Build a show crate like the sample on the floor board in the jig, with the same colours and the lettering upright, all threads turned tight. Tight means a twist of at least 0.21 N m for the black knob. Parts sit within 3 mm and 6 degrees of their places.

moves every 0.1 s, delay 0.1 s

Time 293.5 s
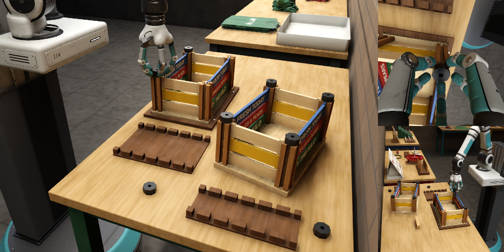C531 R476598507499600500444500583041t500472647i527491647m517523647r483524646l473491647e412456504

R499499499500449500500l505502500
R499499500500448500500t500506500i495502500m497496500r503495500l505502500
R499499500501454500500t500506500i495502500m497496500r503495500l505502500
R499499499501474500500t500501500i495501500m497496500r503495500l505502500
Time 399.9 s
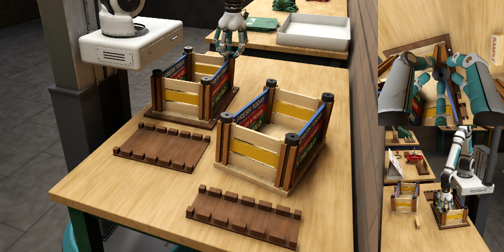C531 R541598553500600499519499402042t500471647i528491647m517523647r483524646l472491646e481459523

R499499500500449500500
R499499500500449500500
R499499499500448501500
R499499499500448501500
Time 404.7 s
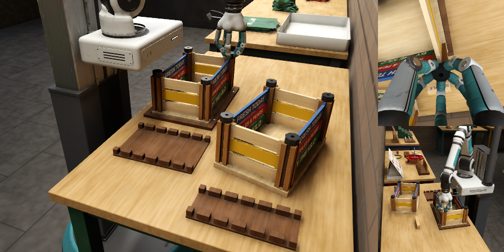C531 R541599553500600499598500481025t500479646i520495646m510518646r488516646l481493646e481459523

R499498500500551499500
R499498500500552499500
R499498499500552499500
R499498499500552500500
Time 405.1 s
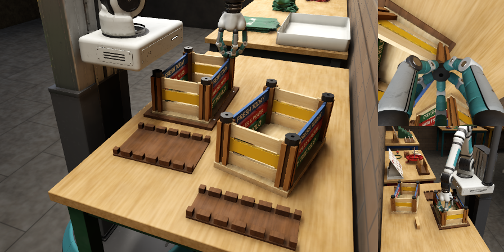C531 R541599553500600499557499418025t500479646i520495646m510518646r488516646l481493646e481459523

R499498500500552500500
R499498499500552499500
R499498499500552499500t500523486m484471478l527512481
R499498499500552500500t500520488i473508482m486475481r515478483l523511484
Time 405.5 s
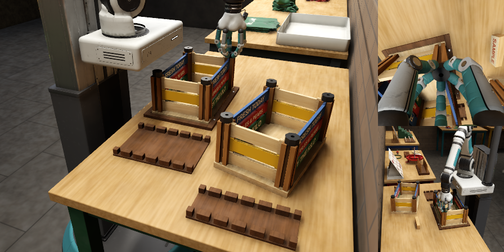C531 R541599553500600499472499404025t500479646i520495646m511518646r488516646l481494646e481459523

R499498499500552500500t500509496i488504494m494488494r507490495l510505495
R499498499500550499500t500499500i500501500m499500500r500500501l500499500
R499498499500534499500i501500500m500501500r499500500
R499498499500514500500r500500499l500500499
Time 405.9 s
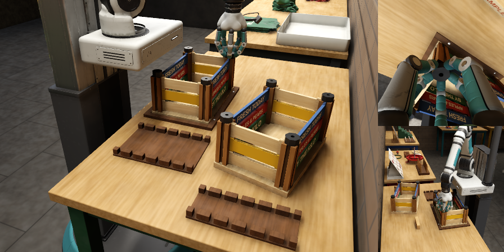C531 R541598553501600499423500436029t500477647i522494647m512519647r487518647l479492647e481459523

Rt500500499i500500499m500500499r500500499l500500499
Rt500499499i501500499m501501499r499501499l498500499
Rt500494499i506498499m504505499r496505499l494499499
Rt500493500i507497500m506505500r495506500l493498500
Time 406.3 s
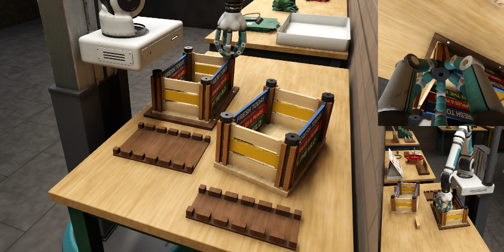C531 R541598553500600499422500437032t500475646i523494646m512521646r486519646l477492646e481459523

R499499500500492500500t500495500i505498500m505503500r497504500l495499500
R499499500500472500500t500499500l498499501
R499500499500456500500t500501500
R499500499500450500500
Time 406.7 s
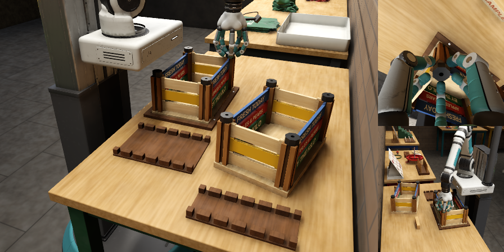C531 R541598553500600499459500409042t500471646i528492646m517524646r483523646l473491646e481459523

R499499499500449501500
R499499499500449501500
R499499499500449500500
R499499499500449500500
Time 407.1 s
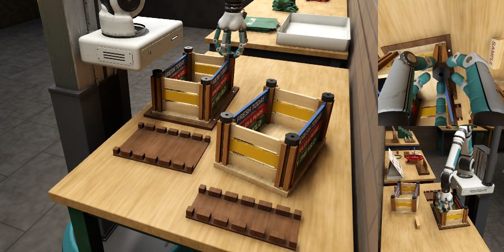C531 R541598553500600499526499403042t500471646i528492646m517524646r483523646l473491646e481459523

R499499500500450500500
R500499500500450500500
R499499499500449501500
R499499499500449501500
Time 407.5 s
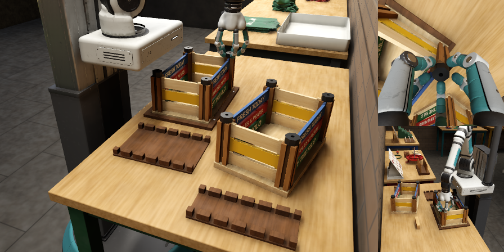C531 R541598553500600499586500448042t500471646i528492646m517524646r483523646l473491646e481459523

R499500499500449500500
R499500499500449500500
R499499499500449500500
R499499500500449500500
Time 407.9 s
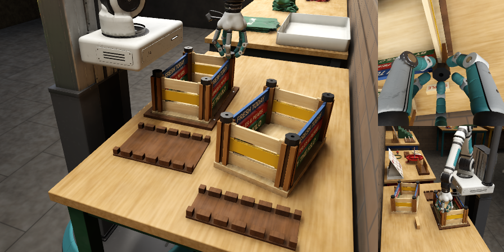C531 R541598553500600500595500532042t500471646i528492646m517524646r483523646l473491646e481459523

R499499500500449500500
R499499499500450500500
R500499499500450500500
R499499499499449500500
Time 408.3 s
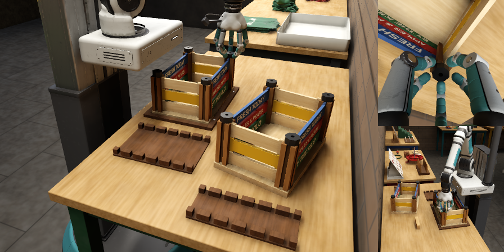C531 R541598553500600500554500584042t500471646i528492646m517524646r483523646l473491646e481459523

R499499499499449500500
R499499499500449501500
R499499499500449501500
R499499500500449500500
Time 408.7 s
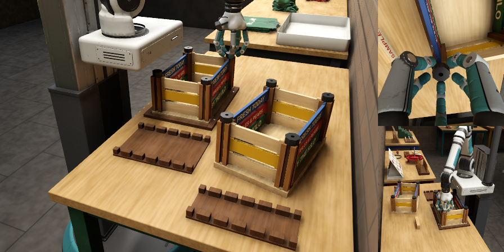C531 R541598553500600499480501598042t500471646i528492646m517524646r483523646l473491646e481459523

R499499500500449500500
R499499499500449500500t500501500i498500500m499499500r501499500l501501500
R499500499500450500500t500504500i496501500m497497500r502497500l504502500
R499500499500450500500
